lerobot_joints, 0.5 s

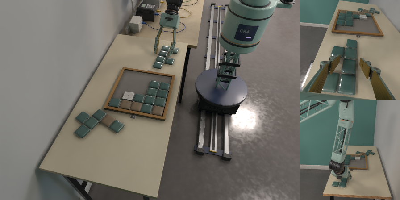R joints 78 59 134 121 46 -17, 356 -529 33, 64 -6 -76, -10 -100 0, 86. Torso joints 237. Base. Camera 1504 -342 915, -62 -15 -77, -23 97 -1
{"j1.pos": 77.8, "j2.pos": 59.1, "j3.pos": 133.9, "j4.pos": 120.7, "j5.pos": 45.6, "j6.pos": -17.4, "grip.pos": 49, "t1.pos": 237.5, "forward.pos": 0.0, "left.pos": 0.0, "turn_left.pos": 0.0}

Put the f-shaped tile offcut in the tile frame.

{"j1.pos": 77.8, "j2.pos": 59.2, "j3.pos": 133.8, "j4.pos": 120.6, "j5.pos": 45.6, "j6.pos": -17.4, "grip.pos": 25, "t1.pos": 237.5, "forward.pos": 0.1, "left.pos": 0.0, "turn_left.pos": 0.0}
